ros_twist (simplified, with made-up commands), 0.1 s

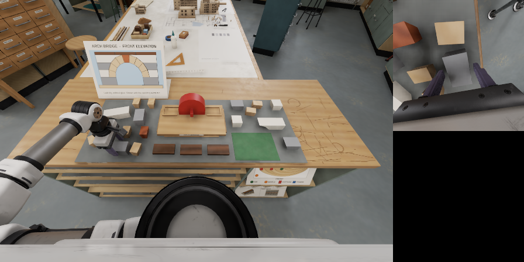R 569 350 52, 0 0 -100, -100 1 0, 68. Base. Head 0 55. Camera 242 0 632, 57 0 -82, 0 -100 0

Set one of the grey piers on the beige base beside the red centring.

twist: {linear: {x: 0.006, y: 0.001, z: -0.032}, angular: {x: 0.00, y: 0.00, z: 0.00}}
gripper: {position: 0.068}
cmd_vel: {linear: {x: 0.000, y: 0.000}, angular: {z: 0.00}}
head: {pan: 0.00, tilt: 0.00}
